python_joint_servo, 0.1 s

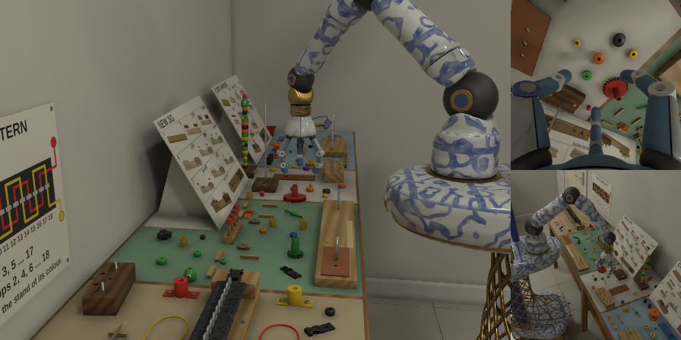R joints 31 41 -8 99 8 41 -138, 447 -283 79, -1 1 -100, -10 100 1, 80, tips 0 -48 146, 42 25 147, -42 24 146. Torso joints 566. Base. Camera 324 1244 503, 16 -95 -27, -99 -16 -1
arm.servo_j([0.534, 0.718, -0.131, 1.736, 0.135, 0.708, -2.405])
arm.gripper.move(0.080)
arm.move_thumb(0.000, -0.048, 0.146)
arm.move_index(0.042, 0.025, 0.147)
arm.move_middle(-0.042, 0.024, 0.146)
torso.move(0.566)
base.move(0.000, 0.000, 0.000)

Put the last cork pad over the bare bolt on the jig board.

arm.servo_j([0.611, 0.821, -0.142, 1.540, 0.152, 0.795, -2.440])
arm.move_thumb(0.000, -0.049, 0.146)
arm.move_middle(-0.042, 0.025, 0.146)
